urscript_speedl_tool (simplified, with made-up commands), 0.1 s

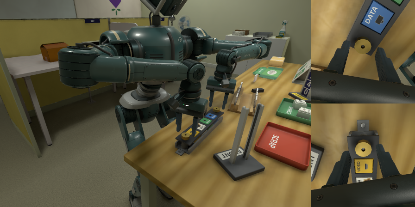R 106 354 502, 0 100 -1, -87 0 49, 44. L 275 357 698, -1 100 1, -90 -1 43, 44. Base. Camera 1266, 0 45 89, 100 0 0

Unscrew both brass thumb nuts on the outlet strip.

right: speedl(in_tool([0.000, -0.001, 0.055, -0.06, -0.02, -0.10]), a=5)
right: rq_move(154)
left: speedl(in_tool([-0.002, -0.004, 0.052, 0.00, 0.00, 0.00]), a=5)
left: rq_move(152)
set_base([0.000, 0.000, 0.00])
